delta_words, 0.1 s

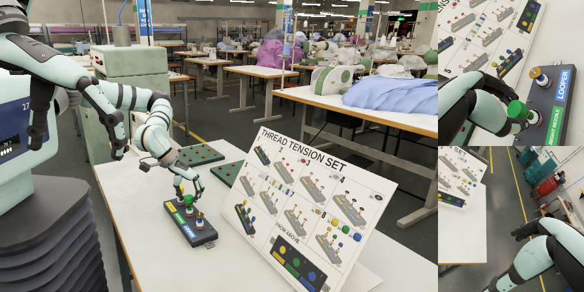R -154 112 292, 0 100 0, 99 0 -15, 81, tips 13 -10 103, 18 89 104, 3 90 105. L -94 453 740, 1 100 -2, -99 1 10, 28, tips 13 -19 105, 20 -60 105, 6 -59 105. Base. Camera 1336, 0 37 93, 100 1 0

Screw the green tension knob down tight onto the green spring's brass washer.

R right 0 L right 1 near 1 tipaway 1 ccw 26 tipright 1 close 1t500500500i500500500m500500500 B500500500
